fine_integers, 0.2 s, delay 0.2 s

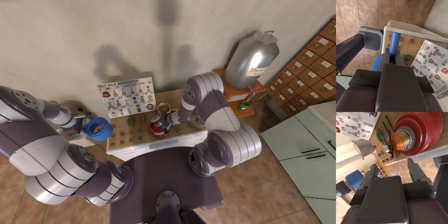R 354 -24 213, 31 60 -74, -34 -65 -67, 84. L 350 389 289, 1 0 -100, 100 1 1, 18. Base. Camera 9 -14 887, 52 -12 -84, -22 -98 0
35351,-2434,21289,-23430,5723,-2130,8429,35026,38931,28883,22139,22254,81,1800,0,0,0

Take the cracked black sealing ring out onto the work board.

35608,-1884,19885,-23448,5714,-2140,8484,35085,38942,28891,22132,22251,52,0,1,-8,-3
